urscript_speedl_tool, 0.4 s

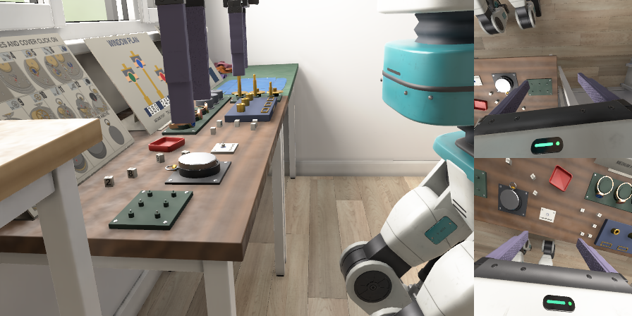R 2 96 933, 0 100 0, 6 0 100, 128. L -58 90 517, 0 100 0, -6 0 -100, 128. Base. Camera 272, -2 31 95, 100 6 0

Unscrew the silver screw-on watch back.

speedl(in_tool([0.000, 0.000, 0.000, 0.00, 0.00, 0.00]), a=5) # right
rq_move(0) # right
speedl(in_tool([0.001, 0.003, 0.000, 0.00, 0.00, 0.00]), a=5) # left
rq_move(0) # left
set_base([0.000, 0.000, -0.081])
